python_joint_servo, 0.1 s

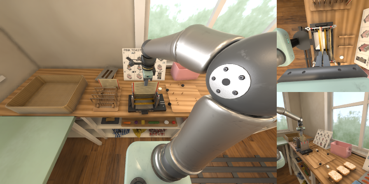R joints 24 4 39 112 -2 65 -75, 430 100 1060, 0 2 -100, 100 3 0, 2. Torso joints 474. Base. Camera 9 150 1481, 64 0 -77, 0 -100 0
arm.servo_j([0.413, 0.073, 0.687, 1.951, -0.035, 1.130, -1.314])
arm.gripper.move(0.002)
torso.move(0.474)
base.move(0.000, 0.000, 0.000)

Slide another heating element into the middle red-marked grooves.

arm.servo_j([0.398, 0.111, 0.683, 2.005, -0.063, 1.048, -1.288])
arm.gripper.move(0.000)
